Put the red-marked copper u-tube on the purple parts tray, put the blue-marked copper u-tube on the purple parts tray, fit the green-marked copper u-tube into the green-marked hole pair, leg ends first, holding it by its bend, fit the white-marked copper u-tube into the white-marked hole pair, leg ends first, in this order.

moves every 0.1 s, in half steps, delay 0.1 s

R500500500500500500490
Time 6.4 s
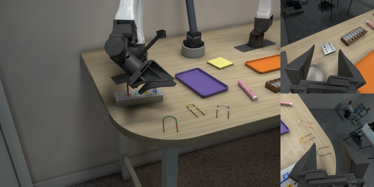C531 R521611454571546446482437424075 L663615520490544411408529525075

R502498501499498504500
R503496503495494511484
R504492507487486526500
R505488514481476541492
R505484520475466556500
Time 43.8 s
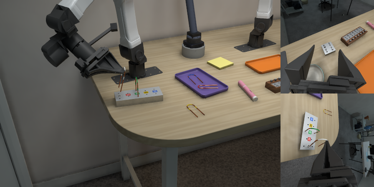C531 R482608471573560467530429436001 L663615520489544411408529525075

R487522503517504484500
R496514501
R498506499503500497500
hold
hold
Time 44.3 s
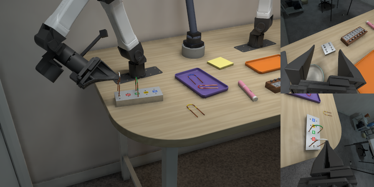C531 R478613472579554471518434427001 L663615520490544411408529525075

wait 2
R496504499499500496500
R494506498498500491500
R494508498499502489500
R495506497498502491500
R494506498
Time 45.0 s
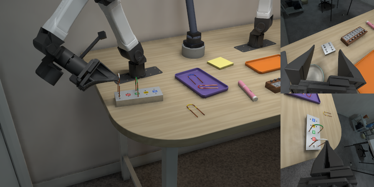C531 R478614472581551470516433428001 L663615520490544411408529525075

R496506499499500496500
R496506499
R498508499
hold
hold
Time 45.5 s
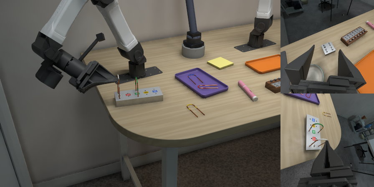C531 R477615471582548470514432428001 L663615520490544411408529525075

hold
R498508499
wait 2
R500508500
R501506498498502499500
R501506498
R505506497
hold
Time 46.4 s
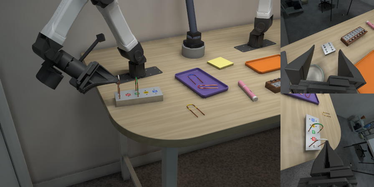C531 R478615471582548469513432428001 L663615520490544411408529525075

R503502497
R501502498
R500502500
R500502500
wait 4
R496508499499500496500
R494516498500500492500
R496522499501500490500
